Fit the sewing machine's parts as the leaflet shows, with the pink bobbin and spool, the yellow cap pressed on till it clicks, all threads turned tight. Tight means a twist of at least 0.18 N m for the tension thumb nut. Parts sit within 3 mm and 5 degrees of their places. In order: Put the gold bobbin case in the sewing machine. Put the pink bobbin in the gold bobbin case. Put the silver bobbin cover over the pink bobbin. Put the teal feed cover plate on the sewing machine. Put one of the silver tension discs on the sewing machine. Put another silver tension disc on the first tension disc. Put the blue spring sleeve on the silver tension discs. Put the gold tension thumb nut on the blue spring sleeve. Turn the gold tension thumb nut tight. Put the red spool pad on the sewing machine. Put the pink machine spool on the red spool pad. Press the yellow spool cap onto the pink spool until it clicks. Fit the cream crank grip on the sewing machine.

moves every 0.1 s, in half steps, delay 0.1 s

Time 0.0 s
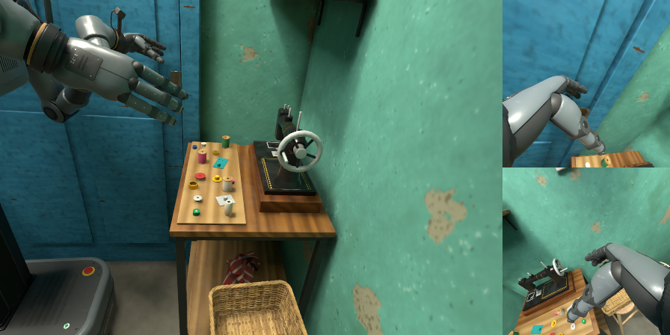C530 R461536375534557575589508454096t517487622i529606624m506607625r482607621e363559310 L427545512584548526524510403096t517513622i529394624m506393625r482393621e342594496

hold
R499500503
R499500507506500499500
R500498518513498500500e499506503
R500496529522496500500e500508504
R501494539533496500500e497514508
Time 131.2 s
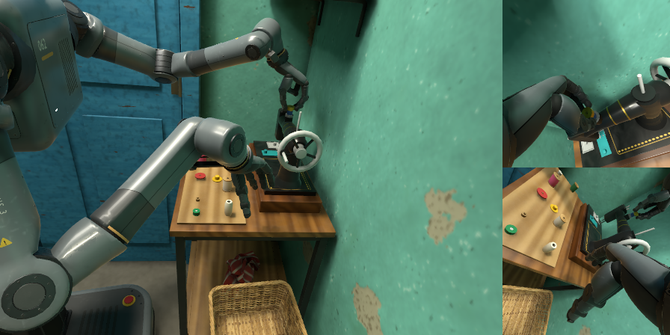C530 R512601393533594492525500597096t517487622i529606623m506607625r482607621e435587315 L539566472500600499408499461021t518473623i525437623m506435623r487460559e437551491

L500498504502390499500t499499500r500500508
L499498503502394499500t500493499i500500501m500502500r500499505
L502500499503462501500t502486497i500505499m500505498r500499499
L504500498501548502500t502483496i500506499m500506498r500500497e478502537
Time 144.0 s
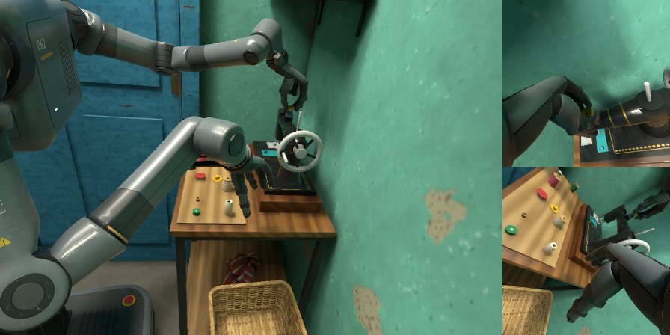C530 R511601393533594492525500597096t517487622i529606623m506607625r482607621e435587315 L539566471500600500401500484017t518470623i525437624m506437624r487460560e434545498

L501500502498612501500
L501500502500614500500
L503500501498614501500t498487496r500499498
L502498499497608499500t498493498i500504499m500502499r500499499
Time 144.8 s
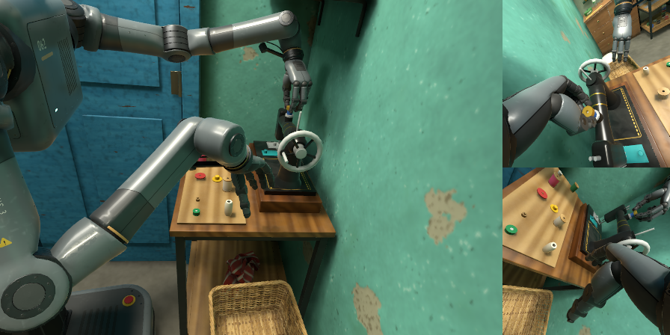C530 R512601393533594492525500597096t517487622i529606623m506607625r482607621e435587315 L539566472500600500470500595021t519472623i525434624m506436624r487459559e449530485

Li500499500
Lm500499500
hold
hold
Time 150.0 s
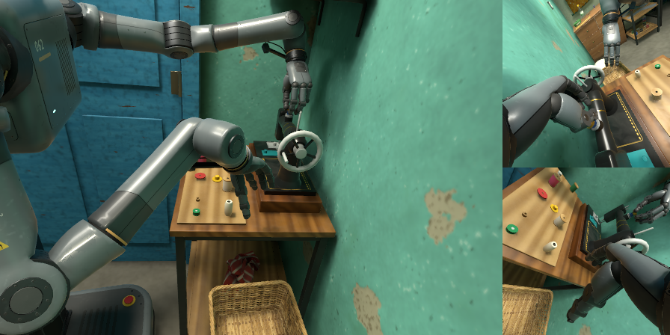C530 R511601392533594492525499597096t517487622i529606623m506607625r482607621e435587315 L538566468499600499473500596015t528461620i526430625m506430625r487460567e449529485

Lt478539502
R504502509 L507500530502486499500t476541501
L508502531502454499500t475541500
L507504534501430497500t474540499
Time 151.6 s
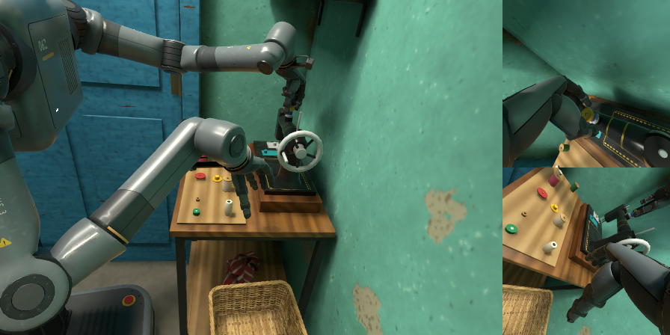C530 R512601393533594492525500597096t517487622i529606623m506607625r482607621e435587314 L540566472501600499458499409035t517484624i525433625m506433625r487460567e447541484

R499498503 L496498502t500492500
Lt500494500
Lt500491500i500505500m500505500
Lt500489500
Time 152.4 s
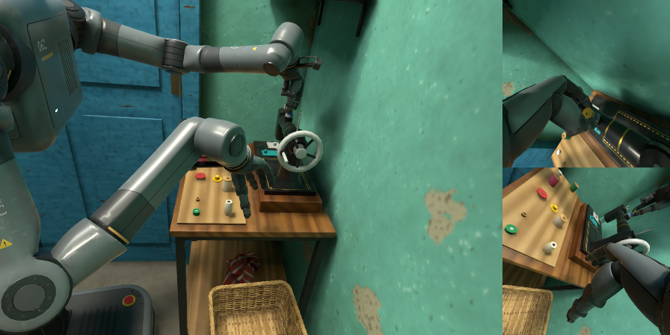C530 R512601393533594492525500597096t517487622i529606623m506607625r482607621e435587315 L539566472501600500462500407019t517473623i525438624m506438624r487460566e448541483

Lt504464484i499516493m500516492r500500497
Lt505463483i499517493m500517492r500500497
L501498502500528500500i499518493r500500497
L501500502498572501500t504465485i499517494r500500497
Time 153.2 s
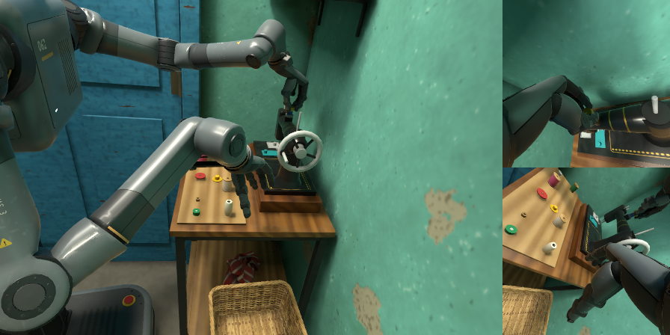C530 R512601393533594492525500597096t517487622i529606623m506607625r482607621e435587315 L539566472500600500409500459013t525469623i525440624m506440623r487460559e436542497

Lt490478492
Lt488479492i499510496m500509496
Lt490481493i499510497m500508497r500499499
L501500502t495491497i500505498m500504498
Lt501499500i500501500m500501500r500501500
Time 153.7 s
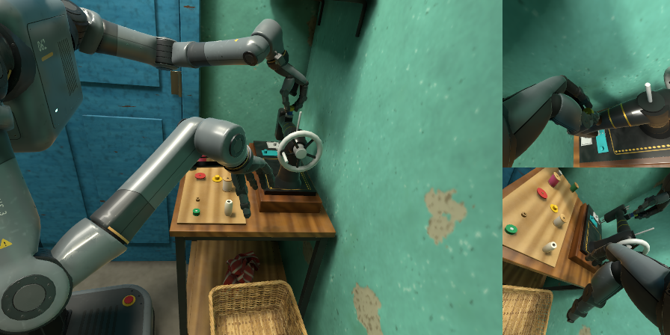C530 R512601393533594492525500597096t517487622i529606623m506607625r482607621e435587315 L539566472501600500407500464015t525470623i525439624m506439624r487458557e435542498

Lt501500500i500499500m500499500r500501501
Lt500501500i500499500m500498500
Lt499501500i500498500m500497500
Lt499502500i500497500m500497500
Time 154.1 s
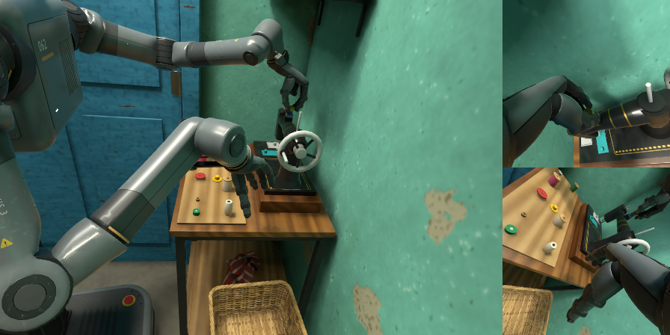C530 R512601393533594492525500597096t517487622i529606623m506607625r482607621e435587315 L539566472501600500407500464019t527472623i525437624m506437624r487459558e435542498

Lt494506500i501493500m500492500r500500503
Lt492507500r500501506
Lt491505500
Lt495501500i500498500r500500505
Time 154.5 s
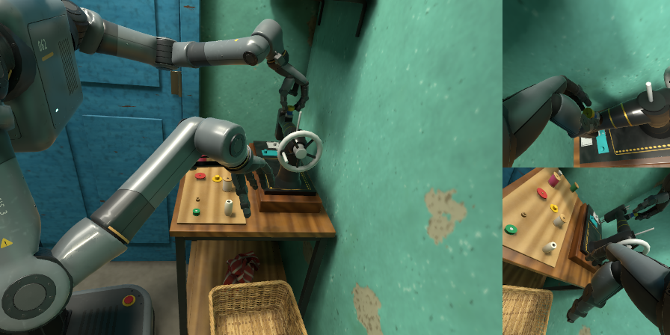C530 R512601393533594492525500597096t517487622i529606623m506607625r482607621e435587315 L539566472501600500406500465032t520478623i526431624m506430624r487460563e435542498

hold
Lr500500502
hold
Lr500500501
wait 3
L498500501
hold
hold
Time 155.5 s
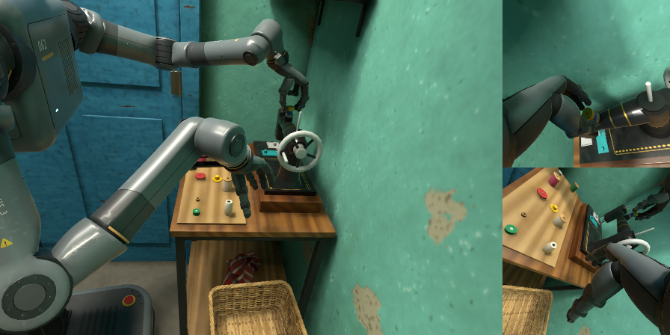C530 R512601393533594492525500597096t517487622i529606623m506607625r482607621e435587315 L539566472501600499406500465032t517478623i526430624m506429624r487460567e435542498

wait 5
Rr501492501
Rr503463497
Rr505438472
Rr504446451
Rr502471455
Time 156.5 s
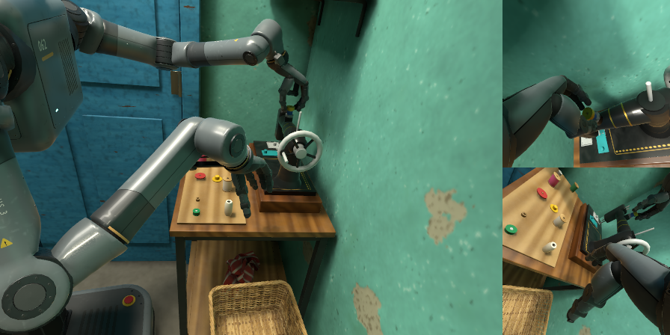C530 R512601393533594492525500597096t517487622i529606623m506607625r486555607e435587315 L539566472501600499406500465032t517478623i526430624m506429624r487460567e435542498

Rr500493475
hold
Rr500500494
Le504508494
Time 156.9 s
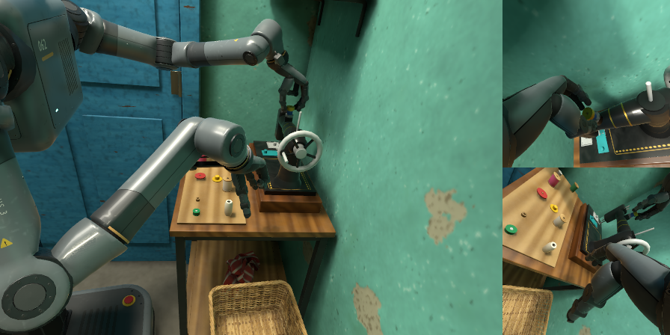C530 R512601393533594492525500597096t517487622i529606623m506607625r487539572e435587315 L539566472501600499406500465032t517478623i526430624m506429624r487460567e435542498

L499498498e505536478
Le508556461
L499502498e508562452
Le511554448
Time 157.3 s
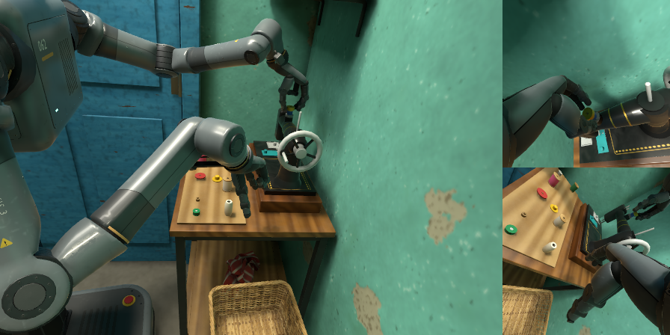C530 R512601393533594492525500597096t517487622i529606623m506607625r487540567e435587315 L539566472501600499406500465032t517478623i526430624m506429624r487460567e436549494

Le511550444
R500500500 L499500498e511544439
Le509530454
hold
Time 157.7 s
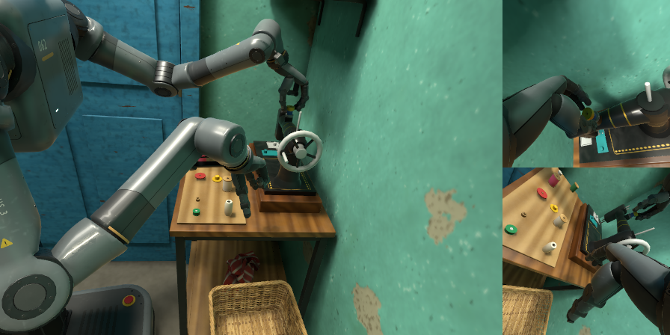C530 R512601393533594492525500597096t517487622i529606623m506607625r487540567e435587315 L539566472501600499407500464032t517478623i526430624m506429624r487460567e438561480

hold
hold
R486502522499496503500t500504501i500496501m500496500 L495480504500504500500
R474508543501490506500t500510502i499491501m500490500 L488462508502508499500
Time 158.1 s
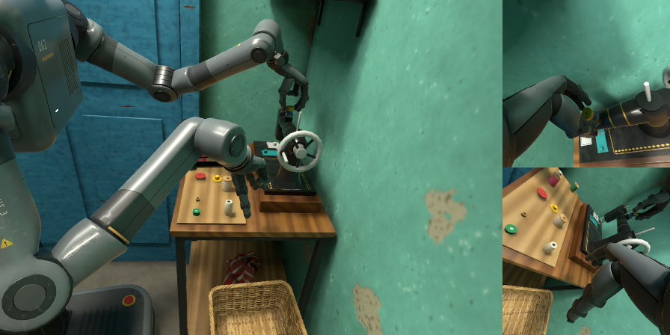C530 R512601394533594492525500597096t517487622i529606624m506607625r487540567e436587315 L539566472500600499406500465032t517478623i526430624m506429624r487460567e439561480

R464514559500486509500t500511502i499489501m500488500 L474468519505518497500
R459518564501486511500t500512501i499488500m500488500 L460486528508530498500
R457516569501484511500t500511500i499488500m500488500 L454498533508536498500
R457516569501484511500t500509500i499489500m500488500 L452502534507536497500
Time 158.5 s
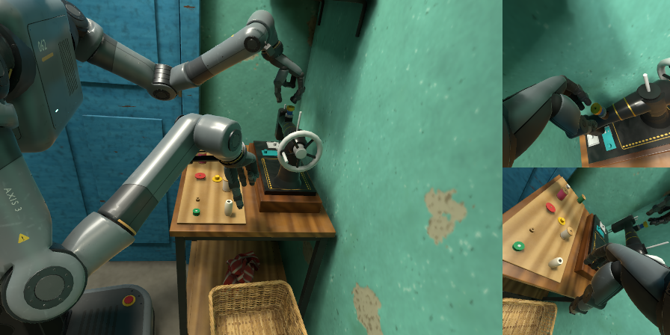C530 R503604406527596495515501599075t517501624i528592625m506593625r487540567e438588321 L533560476502600504402503481032t517478623i526430624m506429624r487460567e433563487

R459518568501484511500t500510500i499489500m500488500 L450510535507536497500
R459520568501484511500t500509500i500495500m500495500e510506544 L452520534507536497500
R459518568501484511500t500503500i500496500m500496500 L456528530508536498500
R457518569501484511500t500502500m500498500 L462534527508536498500
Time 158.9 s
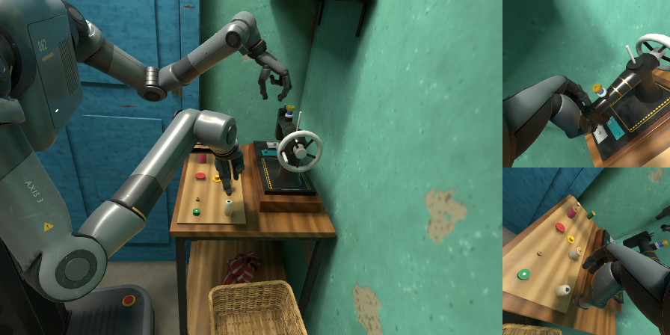C530 R494609421520598498503502600052t517512624i527581625m506581625r487540567e441589330 L522563484507599509401506508032t517478623i526430624m506429624r487460567e421567494

R459518568501484511500t500499500i500499500m500499500 L468534522507536497500
R459518568501484511500t500507499i500496499m500496499r500500498 L473534517507536497500
R459518568501486511500t500501500i500499500m500499500r500500499 L475536516509536496500
R457518569501486511500t500504500i500498500m500497500e520490542 L473540517510536498500
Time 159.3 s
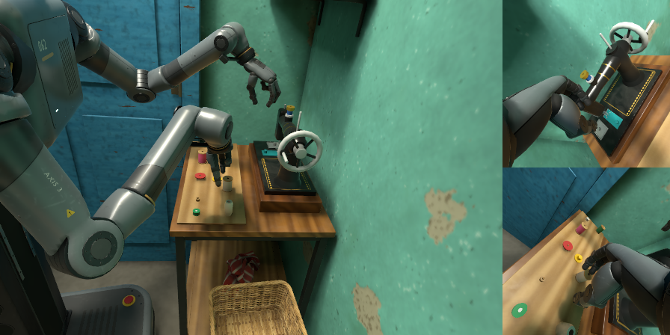C530 R485612436512599499491502600047t517515624i526578624m506578624r487540566e444589340 L516570488513598513407507535032t517478623i526430624m506429624r487460567e411570498

R457518569501484511500t500499500i500502500m500501500r500500501e537480531 L473544517508536498500
R459518568501484511500i500501500m500501500e549472528 L475546516507536497500
R461520567501484511500e552466531 L475550516507536497500
R462522565502486510500e549464532 L475552516507538497500
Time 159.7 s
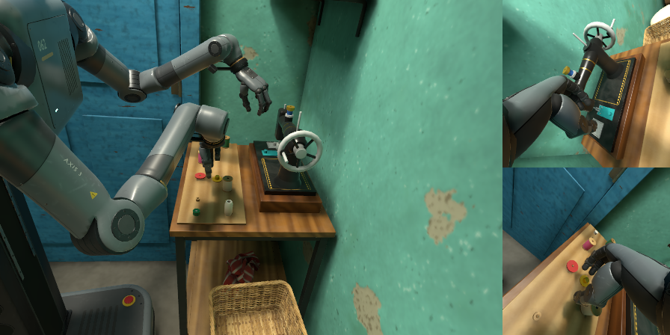C530 R475617451504600500479501598047t517515624i526579624m506579624r487540567e453583347 L510580492519597515420506559032t517478623i526430624m506429624r487460567e402572500

R474530543502490508500e536472520 L474552519509536496500
R487536519e523482507 L473552517510536498500
R495526504e510492498 L474550515510536498500
R500510500 L475548516507536497500
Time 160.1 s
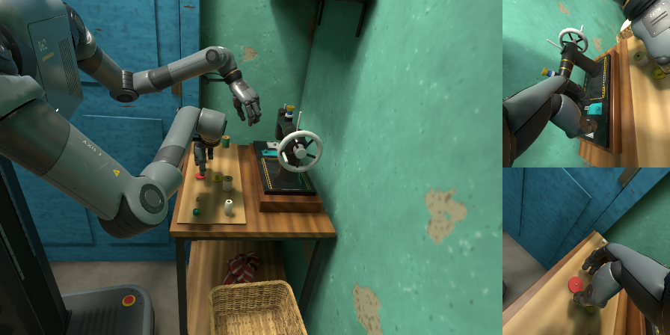C530 R470623459500600499473500596048t517514624i526579625m506579624r487540567e459579350 L505591495526595516439503579032t517478623i526430624m506429624r487460567e396572501

L478542515507530497500
L483534510505524497500
L491520504
hold
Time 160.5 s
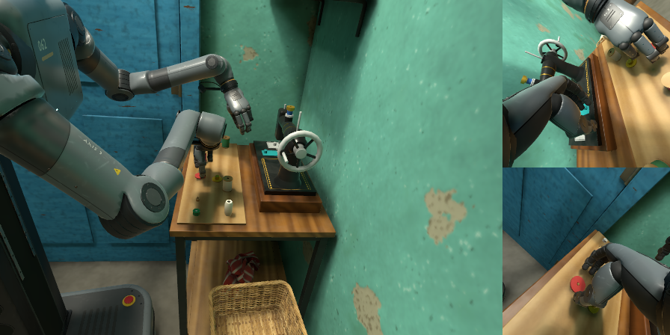C530 R470624459500600500473500596048t517514624i526579625m506579624r487540567e459579350 L501600498531594514456501590032t517478623i526430624m506429624r487460567e393572502

L500500500
hold
hold
hold
hold
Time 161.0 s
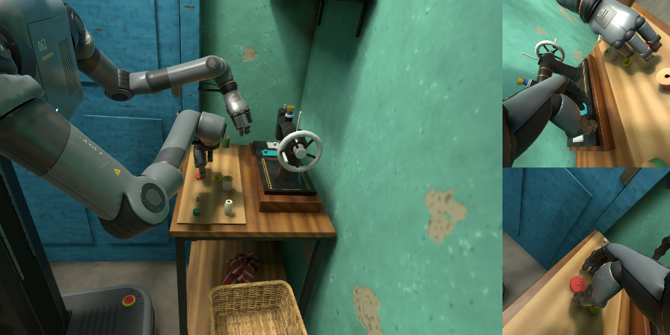C530 R470624459500600500473500596048t517514624i526579625m506579624r487540567e459579350 L501600498531594515456500590032t517478623i526430624m506429624r487460567e393572502

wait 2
R499510498t500502500i500499500m500499500
R497522499t500506500i500497500m500498500r500500498
R497524499t500501500i500499500m500499500r500501500
R497520499t500505500i500498500m500498500r500500499
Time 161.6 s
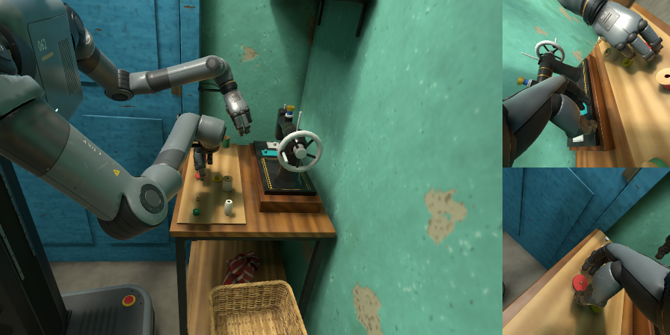C530 R470627458500600500473500596043t517517624i526577625m506578624r487540566e458579350 L501600498531594515456500590032t517478623i526430624m506429624r487460567e393572502

Rt500499500m500499500r500500501
R500504500i500499500
Rt500502500i500498500m500498500
Rt500505500i500495500m500495500
hold
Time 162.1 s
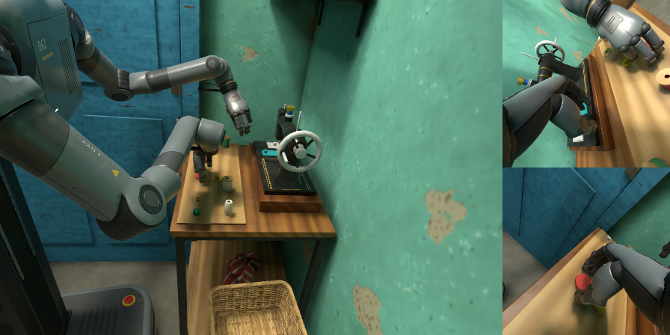C530 R470629458500600500473500596041t517518624i526575625m506576624r487540567e457580350 L501600498531594515456500590032t517478623i526430624m506429624r487460567e393572502

Rt500505500i500495500m500495500
Rt500505500i500495500m500495500
Rt500505500i500495500m500495500
Rt500506500i500495500m500495500
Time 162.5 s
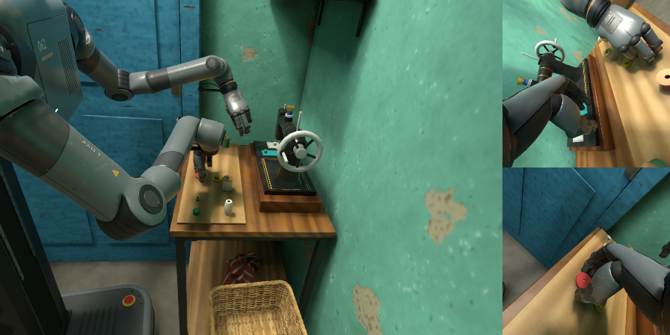C530 R470629458500600500473500596031t517522624i526569625m506569624r487540567e458580350 L501600498531594515456500590032t517478623i526430624m506429624r487460567e393572502

Rt500500499i500500499m500495500
Ri500501500m500495500
Rt500506499i500497500m500500499
Rt500511499i500495500m500499499r500500497
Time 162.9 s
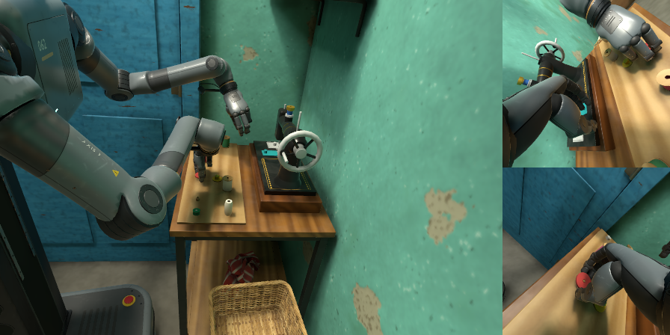C530 R470629458500600500473500596029t517521624i526569624m506565625r487540567e458580350 L501600498531594515456500590032t517478623i526430624m506429624r487460567e393572502

hold
Rr500500497
Rt501508498m500497499r500500497
Rr500500497
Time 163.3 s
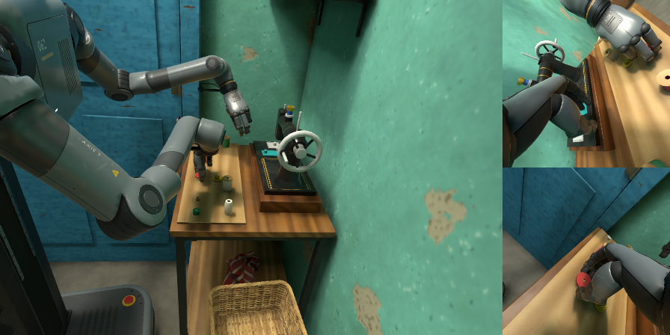C530 R470629458500600500473500596027t516524624i525568625m506566625r487540563e457580350 L501600498531594515456500590032t517478623i526430624m506429624r487460567e393572502

Ri500495499r500500497
hold
Rr500501498
R500494500
R500484500
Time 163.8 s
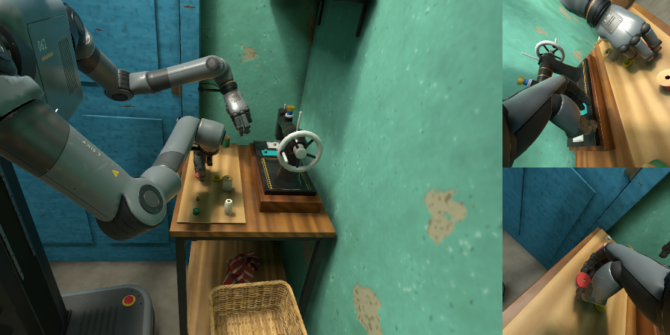C530 R470629458500600500473500596027t516524623i525568625m506566624r487541560e458580350 L501600498531594515456500590032t517478623i526430624m506429624r487460567e393572502

R502472499r500501499
R508464498
R524446495500506500500
R544432490500512500500
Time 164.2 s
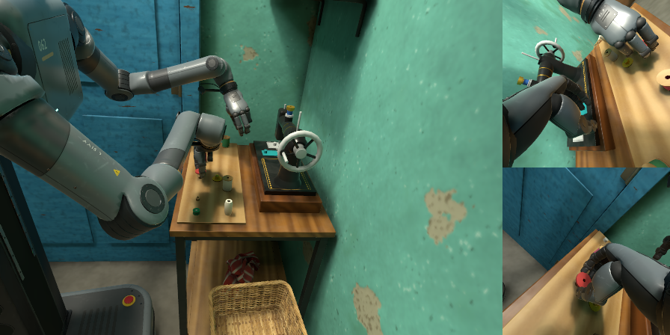C530 R470624458500600500473500596027t516524623i525568625m506566624r487542559e459579349 L501600498531594515456500590032t517478623i526430624m506429624r487460567e393572502

R558422488500514500500
R565420487500514500500
R565418487500514500500
R565418487500516500500
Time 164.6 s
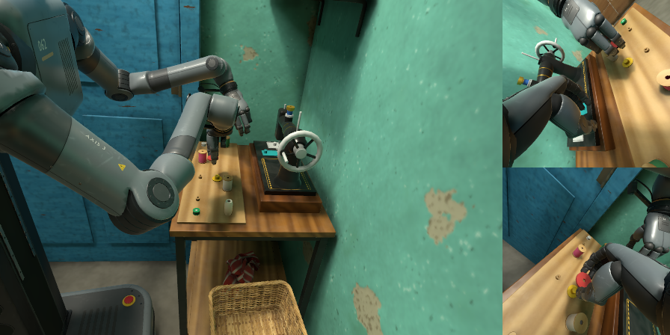C530 R484606456500600500484500599027t516524623i525568625m506566624r487542558e466572349 L501600498531594515456500590032t517478623i526430624m506429624r487460567e393572502

R566418486500516500500
R568422485500516500500
R570424484500516500500
R572426484500516500500
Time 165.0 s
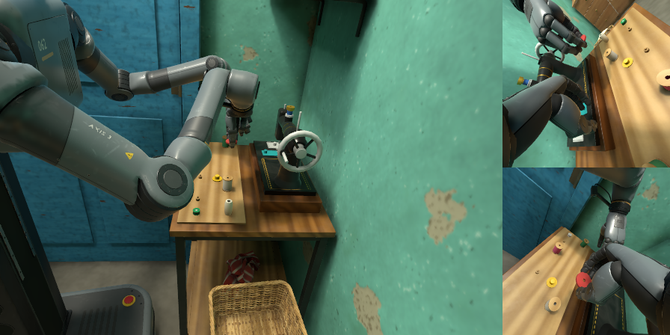C530 R498589453500600500496500600027t516524623i525568625m506566624r487542558e472565350 L501600498531594515456500590032t517478623i526430624m506429624r487460567e393572502

R575426485500516500500t502508499i499494498
R575430485500516500500
R576432484500514500500
R578434483500514500500
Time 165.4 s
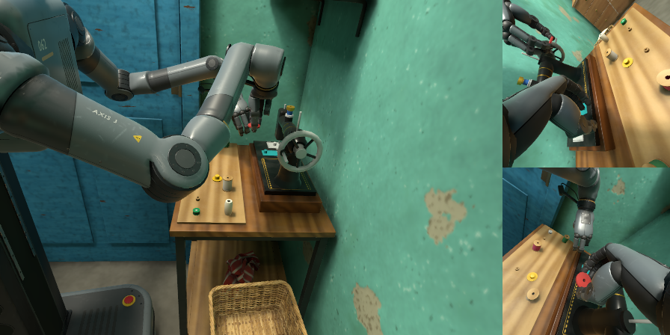C530 R515573450500600500508500600027t517523624i525568625m506566624r487542558e478555352 L501600498531594515456500590032t517478623i526430624m506429624r487460567e393572502

R583436483499516498500
R583440483499516498500
R576442484500514500500
R566450486500512500500
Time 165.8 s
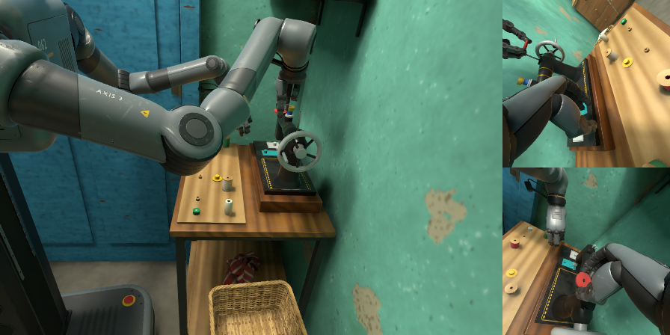C530 R533560446500600500519500598027t517523624i525568625m506566624r487542558e482543356 L501600498531594515456500590032t517478623i526430624m506429624r487460567e393572502

R548480488501510497500
R526508494501506497500
R512514497
hold
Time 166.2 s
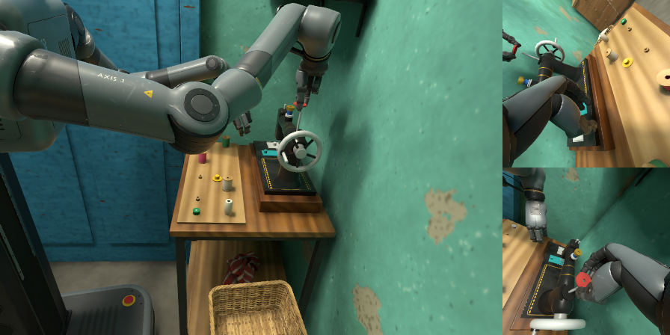C530 R541557444500600500525500597027t517523624i525568625m506566624r487542558e483539358 L501600498531594515456500590032t517478623i526430624m506429624r487460567e393572502

hold
hold
hold
hold
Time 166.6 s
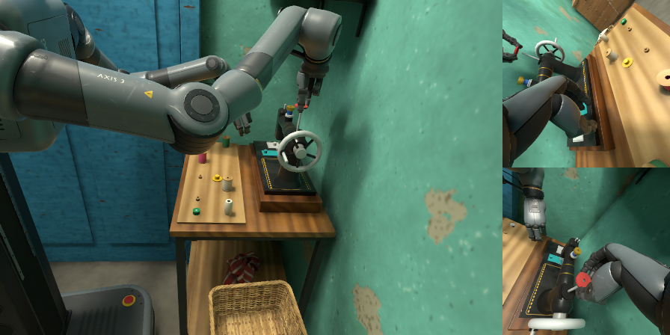C530 R542557444501600500525500597027t517523624i525568625m506566624r487542558e483540358 L501600498531594515456500590032t517478623i526430624m506429624r487460567e393572502

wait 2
R500506496
R501512493499500498500
R501514493
R500512496
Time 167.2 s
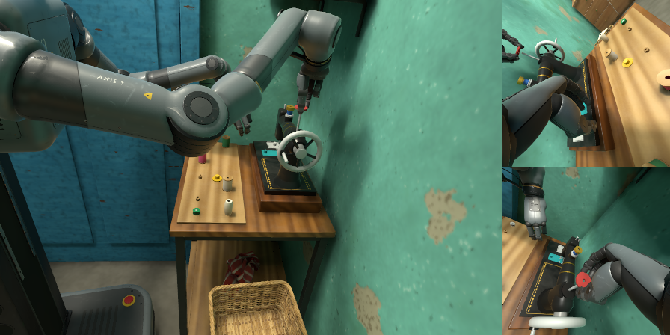C530 R542558443501600500525500597027t517523624i525568625m506566624r487542558e483541357 L501600498531594515456500590032t517478623i526430624m506429624r487460567e393572502

R501512497
R500510500
R500506500
hold
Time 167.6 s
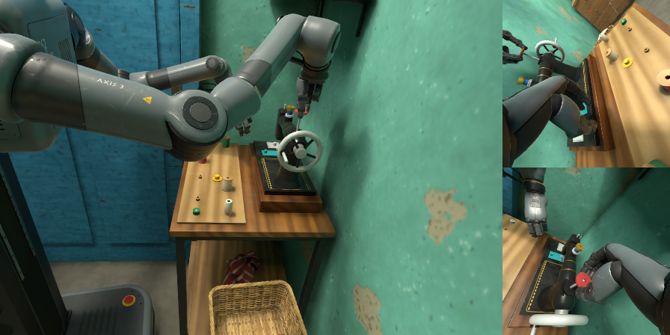C530 R542561443501600500525500597027t517523624i525568625m506566624r487542558e483542356 L501600498531594515456500590032t517478623i526430624m506429624r487460567e393572502

hold
R500516500
R500532500
R500540500
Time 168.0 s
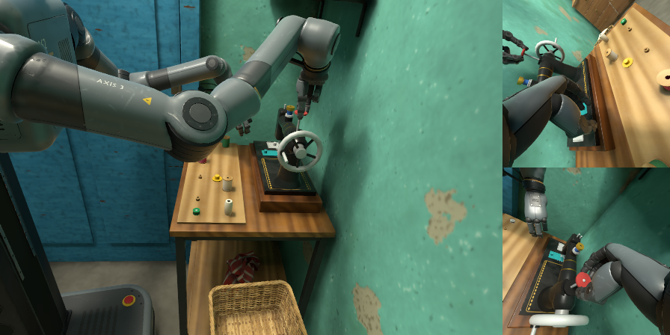C530 R542563443501600500525500597027t517523624i525568625m506566624r487542558e482544356 L501600498531594515456500590032t517478623i526430624m506429624r487460567e393572502

R499540498
R499540498
R500536500t500506499i500496499m500498499
R500522500t500502500i500499500m500499500
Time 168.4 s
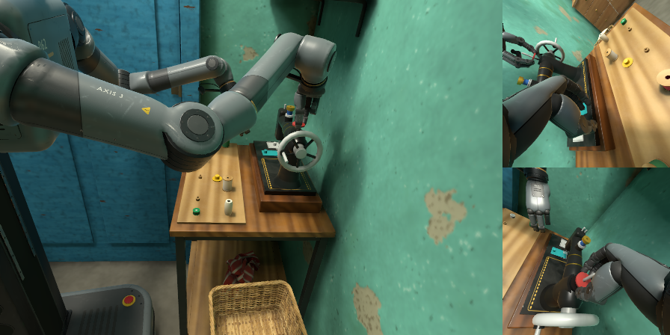C530 R542572443501600500525500597027t517523624i525568625m506566624r487542558e481548355 L501600498531594515456500590032t517478623i526430624m506429624r487460567e393572502

Rt500499500i500501500m500501500
R499506498498500501500t500499500i500502500m500502501
Rt500499500i500502500m500503501
Rt500498500i500503500m500504501
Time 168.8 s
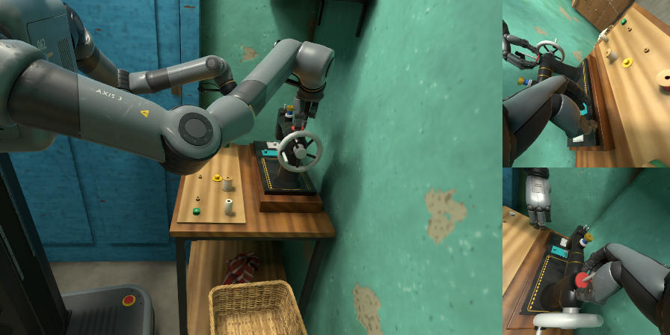C530 R542573443502600500525500597030t517521624i526569625m506566623r487542558e481548355 L501600498531594515456500590032t517478623i526430624m506429624r487460567e393572502

Rt500495499i501505500m500510501r500500501
R500506500i501506500m500513502r500499504
Rt500497500m500513502r500499505
Rt500499500m500504500r500499505
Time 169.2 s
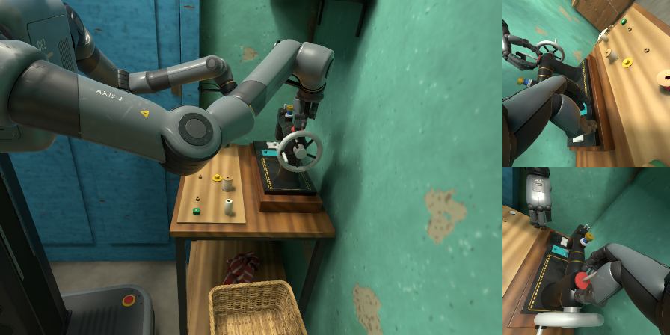C530 R542574443501600499525500597042t517517623i526575625m506576625r487541561e481548355 L501600498531594515456500590032t517478623i526430624m506429624r487460567e393572502

Rm500499500r500499504
Rr500499503
hold
Rr500500501
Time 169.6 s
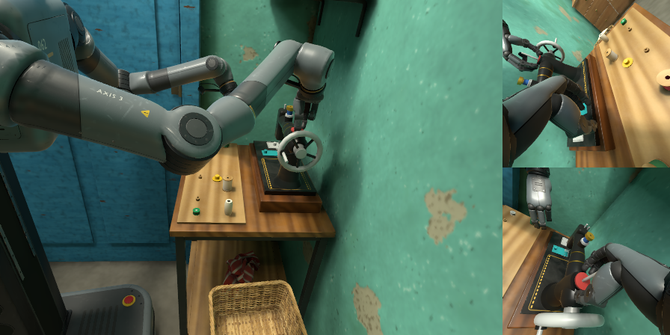C530 R542574443501600499525500597043t517517623i526576625m506577625r487540566e481548355 L501600498531594515456500590032t517478623i526430624m506429624r487460567e393572502

hold
R500496500 L500498500
R498474501 L498484505500492500500
R493454503t500501500i500499500m500499500 L498468510500482500500
R469460515501490497500 L499454516500472500500
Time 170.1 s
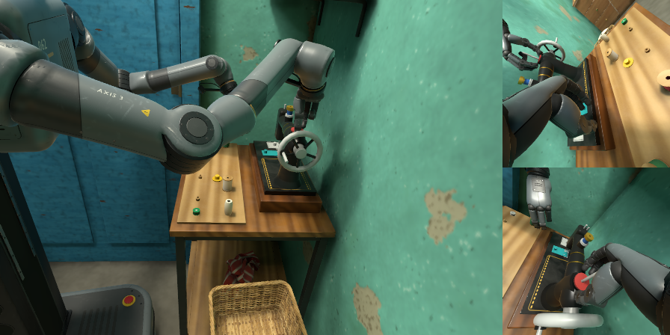C530 R542572443501600499525500597043t517517623i526576625m506577625r487540566e481547356 L501599499530594515454500589032t517478623i526430624m506429624r487460567e393572502

R444482531501480493500 L498446519500464500500e496500502
R425508542502474490500 L499444521500462500500
R417526548502470490500 L499444521500462500500
R415536549502468490500 L500442522503462501500
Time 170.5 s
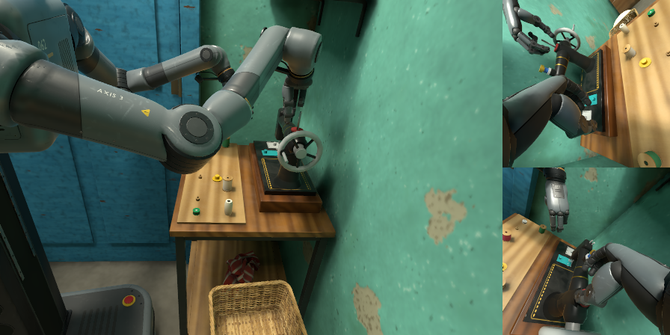C530 R532567449506600501513498599042t517517623i526576625m506576625r487540566e480549356 L500588503526594522434501575032t517478623i526430624m506429624r487460567e392572503

R415538549502468490500 L501442521503462501500
R415540549505470491500 L500444520500462500500
R417544548505470491500 L499444521500462500500
R419548548502468490500 L500444522500462500500
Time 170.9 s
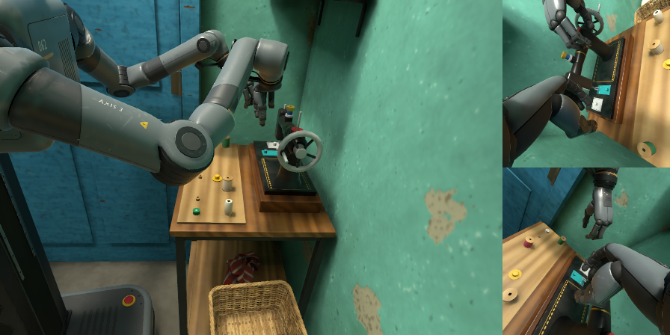C530 R513575460513599505489496599042t517517623i526576625m506576625r487540566e477556357 L500576508518594529416500554032t517478623i526430624m506429624r487460567e393569505

R420552547502468490500e491510509 L500446520500464500500
R422554546504468489500e500498504 L501456515500470500500
R425558542504468489500e506488504 L502468513502478499500
R427562541504468489500e498496514 L501482506502488499500
